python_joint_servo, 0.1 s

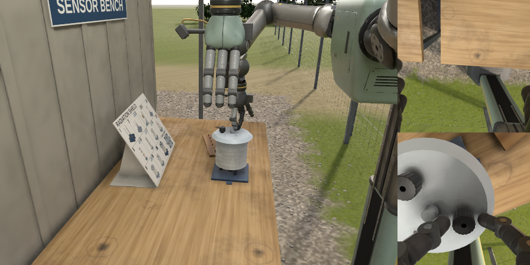R joints 100 43 -119 119 -69 -3 -87, 431 -218 207, -2 -2 -100, -34 -94 3, 30, tips 0 -24 144, 23 101 131, 0 23 147, -23 102 129. L joints 156 51 -140 113 -84 36 -134, 448 353 496, 0 0 -100, 0 -100 0, 126, tips 0 76 145, 23 -74 147, 0 -74 147, -23 -74 147. Torso joints 939. Base. Camera 396 996 660, 15 -91 -38, -99 -16 0
right.servo_j([1.754, 0.758, -2.072, 2.082, -1.203, -0.050, -1.516])
right.gripper.move(0.030)
right.move_thumb(0.000, -0.024, 0.144)
right.move_index(0.023, 0.101, 0.131)
right.move_middle(0.000, 0.023, 0.147)
right.move_ring(-0.023, 0.102, 0.129)
left.servo_j([2.728, 0.891, -2.442, 1.968, -1.462, 0.632, -2.335])
left.gripper.move(0.126)
left.move_thumb(0.000, 0.076, 0.145)
left.move_index(0.023, -0.074, 0.147)
left.move_middle(0.000, -0.074, 0.147)
left.move_ring(-0.023, -0.074, 0.147)
torso.move(0.939)
base.move(0.000, 0.000, 0.000)

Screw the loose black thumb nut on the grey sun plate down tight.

right.servo_j([1.780, 0.742, -2.110, 2.099, -1.181, -0.069, -2.006])
right.move_thumb(0.000, -0.025, 0.145)
right.move_index(0.023, 0.103, 0.128)
right.move_ring(-0.023, 0.102, 0.130)
left.servo_j([2.727, 0.892, -2.442, 1.969, -1.461, 0.631, -2.335])
